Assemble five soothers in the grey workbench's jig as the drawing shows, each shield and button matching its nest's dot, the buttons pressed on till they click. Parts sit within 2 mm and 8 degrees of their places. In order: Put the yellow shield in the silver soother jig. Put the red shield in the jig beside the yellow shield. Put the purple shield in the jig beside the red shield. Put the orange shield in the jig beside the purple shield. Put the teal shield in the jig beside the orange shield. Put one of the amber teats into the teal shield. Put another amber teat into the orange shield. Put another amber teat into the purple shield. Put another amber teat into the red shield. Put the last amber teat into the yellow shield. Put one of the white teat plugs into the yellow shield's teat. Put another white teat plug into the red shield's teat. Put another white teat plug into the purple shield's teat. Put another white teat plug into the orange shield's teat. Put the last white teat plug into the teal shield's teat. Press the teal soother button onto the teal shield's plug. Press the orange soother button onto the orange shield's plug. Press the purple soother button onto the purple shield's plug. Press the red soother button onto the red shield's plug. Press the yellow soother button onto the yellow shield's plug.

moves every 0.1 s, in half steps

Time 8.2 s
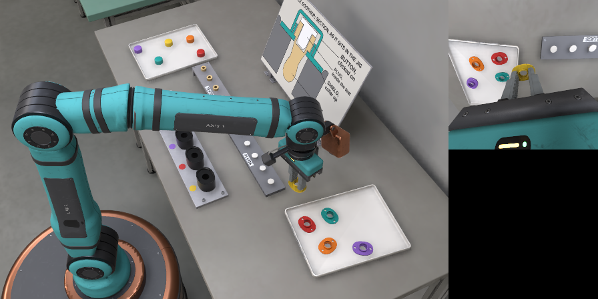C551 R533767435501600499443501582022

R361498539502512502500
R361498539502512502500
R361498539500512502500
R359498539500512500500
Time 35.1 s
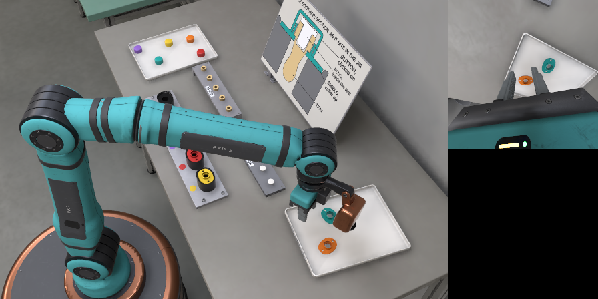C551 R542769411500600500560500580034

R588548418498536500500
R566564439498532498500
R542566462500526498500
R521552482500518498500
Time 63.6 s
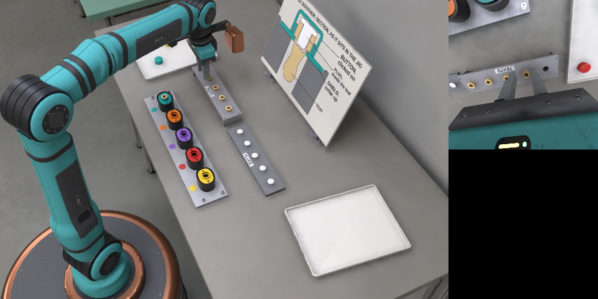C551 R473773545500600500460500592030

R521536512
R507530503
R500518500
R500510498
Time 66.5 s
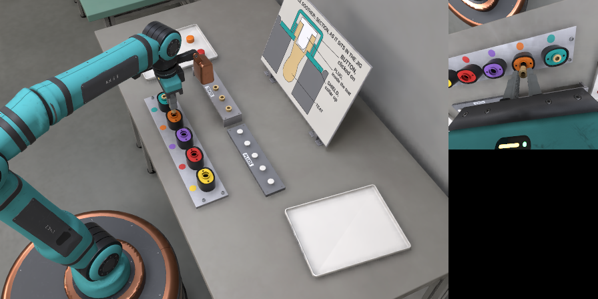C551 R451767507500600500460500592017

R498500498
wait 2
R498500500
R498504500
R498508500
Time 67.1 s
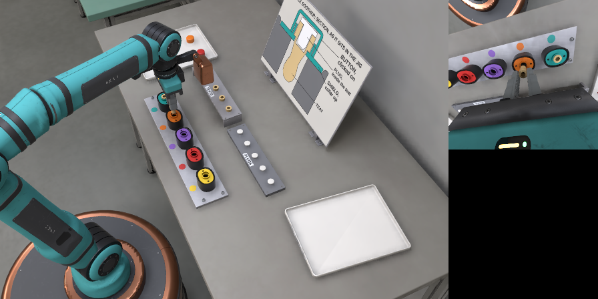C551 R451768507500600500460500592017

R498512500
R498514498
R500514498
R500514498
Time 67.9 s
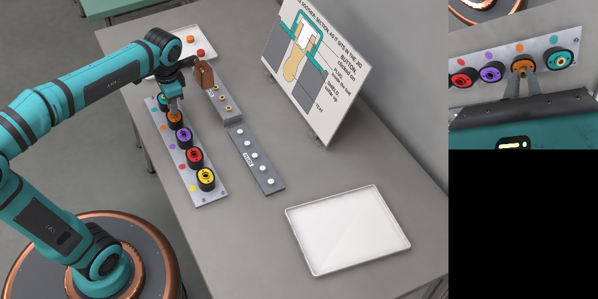C551 R451773507500600500460500592017

R498512498
R498512500
R498514500
R498514500
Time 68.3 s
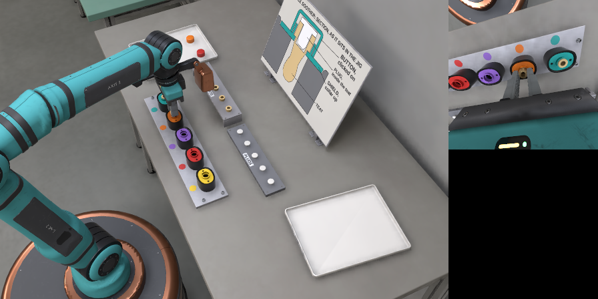C551 R451775507500600500460500592017

R498512498
R500508498
R500506498
hold
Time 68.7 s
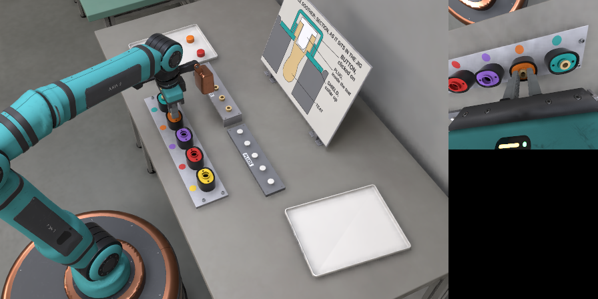C551 R451777507500600500460500592017

hold
R498500500500500500513
hold
hold
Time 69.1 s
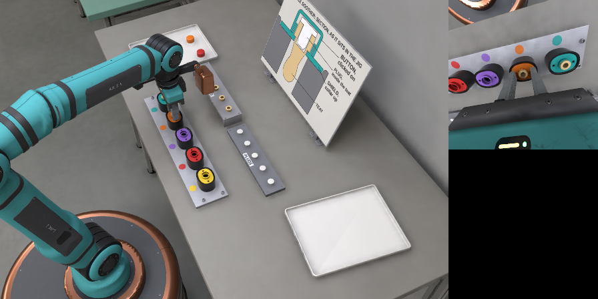C551 R451777507500600500460500592030

hold
hold
R500484500
R505466505
R525456524
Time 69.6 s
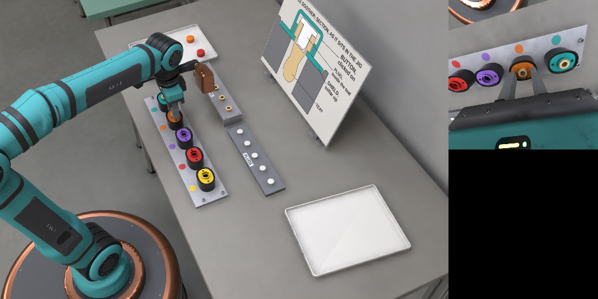C551 R451776507500600500460500592030

R550460548
R574470569
R589482585
R595492592
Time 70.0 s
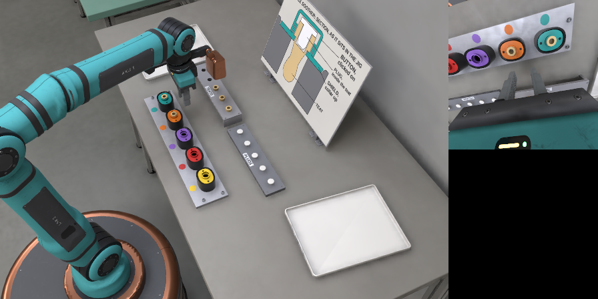C551 R462770516500600500460500592030

R597500594
R592512588
R584522578
R562532559
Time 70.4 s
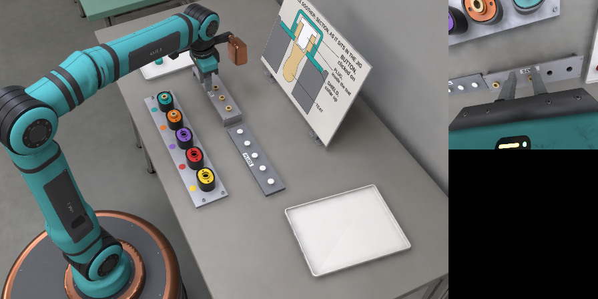C551 R477772531500600499460500592030

R540538537
R520538519
R507532507
R502522500
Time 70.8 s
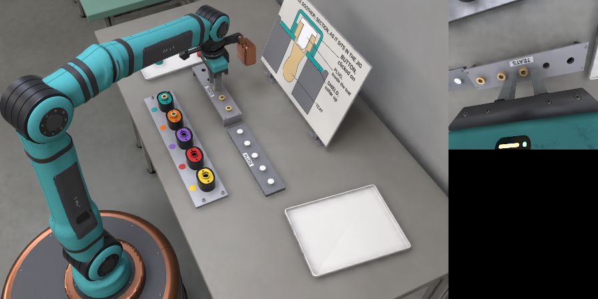C551 R482778536500600499460500592030

hold
hold
hold
R498498498
hold
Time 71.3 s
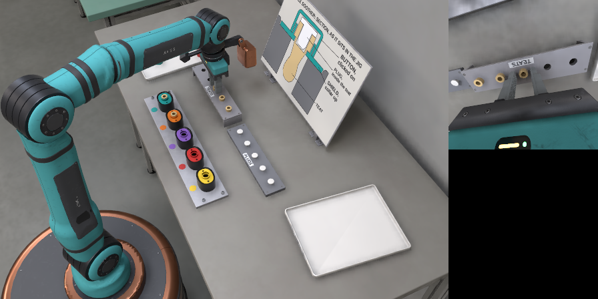C551 R482780536500600500460500592030

R498498498500500500470
hold
hold
hold
R498492498
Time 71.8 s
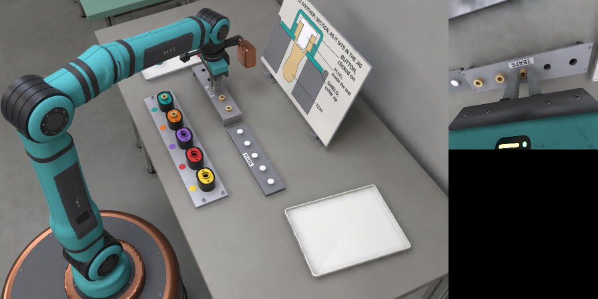C551 R482780536500600500460500592017

R498480498
R498462498
R497438496
R493424483
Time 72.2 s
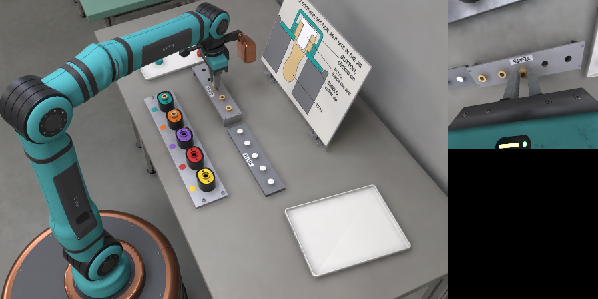C551 R482774536500600500460500592017

R477424453
R463434422
R450456396
R445474382
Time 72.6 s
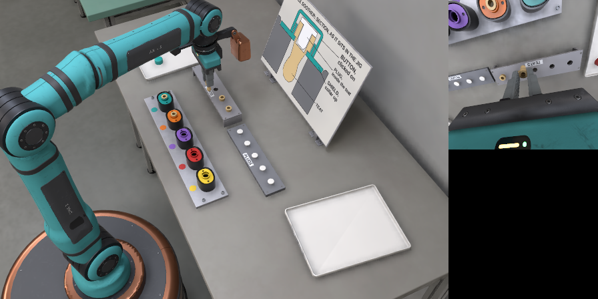C551 R477764524500600500460500592017

R442488379
R440494377
R440498375
R440502379
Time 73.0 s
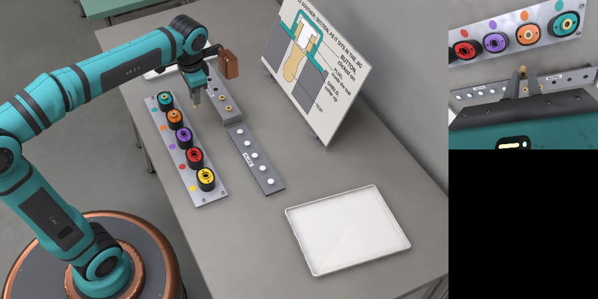C551 R468763507500600500460500592017

R446508388
R454514405
R466520429
R477522453
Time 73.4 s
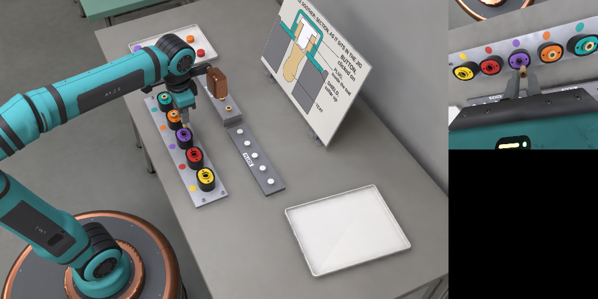C551 R460766490500600500460500592017

R487516476
hold
hold
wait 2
R498502500
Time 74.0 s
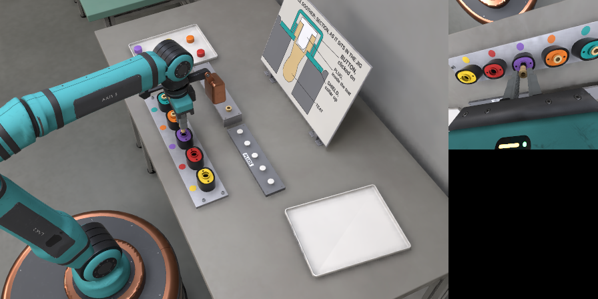C551 R460768488500600500460500592017

R498506500
R498510498
R498512498
R498514498
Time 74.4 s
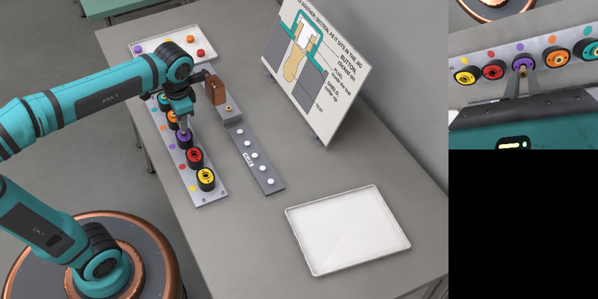C551 R460769488500600500460500592017

R496514499
R498514498
R498514498
R498514500
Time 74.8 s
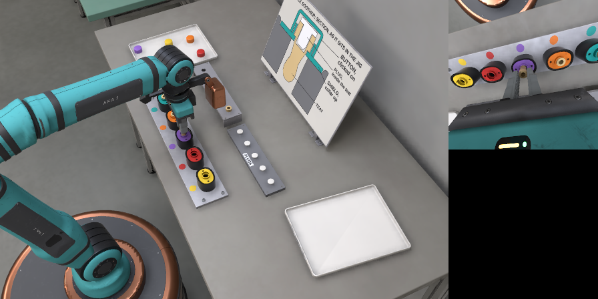C551 R459772488500600500460500592017

R498514500
R498512500
R498512498
R498514498
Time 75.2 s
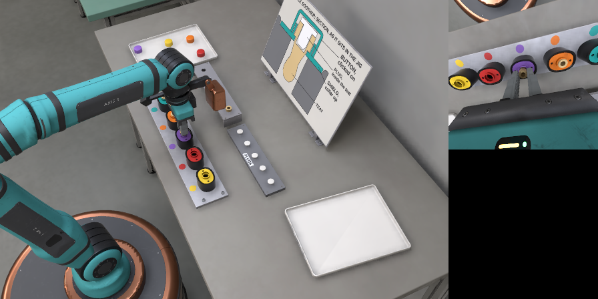C551 R459774488500600500460500592017

R498514498
R498512500
R498510500
R498508500
